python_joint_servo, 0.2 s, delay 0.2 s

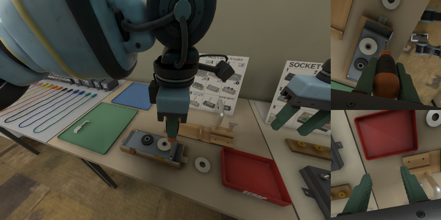R joints 137 68 -73 122 -68 112 -100, 387 -323 209, 0 0 -100, 35 94 0, 46. L joints 142 8 -79 98 -69 100 -6, 400 -32 214, 0 -1 -100, -99 17 0, 29. Torso joints 329. Base. Camera 224 -4 418, 76 -4 -65, -5 -100 0
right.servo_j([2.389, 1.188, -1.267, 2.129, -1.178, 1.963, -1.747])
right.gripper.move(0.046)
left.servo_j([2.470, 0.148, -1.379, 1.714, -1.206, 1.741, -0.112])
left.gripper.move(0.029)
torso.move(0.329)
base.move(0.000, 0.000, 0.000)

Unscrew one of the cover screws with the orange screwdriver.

right.servo_j([2.389, 1.188, -1.267, 2.130, -1.178, 1.962, -1.746])
right.gripper.move(0.047)
left.servo_j([2.388, 0.128, -1.290, 1.714, -1.269, 1.826, -1.006])
left.gripper.move(0.000)
